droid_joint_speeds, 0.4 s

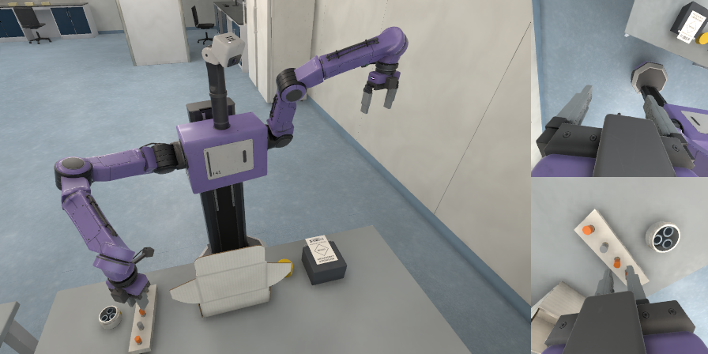R joints 135 67 35 98 -48 -91 86, 493 -413 85, 0 0 -100, -62 -79 0, 26. L joints 153 -11 -80 75 84 -140 -14, 333 499 473, 0 0 -100, 0 -100 0, 94. Torso joints 677. Base. Camera 1037 -238 867, -73 32 -60, 40 92 0

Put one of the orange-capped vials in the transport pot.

[-0.22, 0.00, 0.07, -0.02, -0.14, 0.18, -0.05, 0.72, 0.00, 0.00, 0.00, 0.00, 0.00, 0.00, 0.00, 0.00, -0.001, 0.000, 0.000, 0.000]
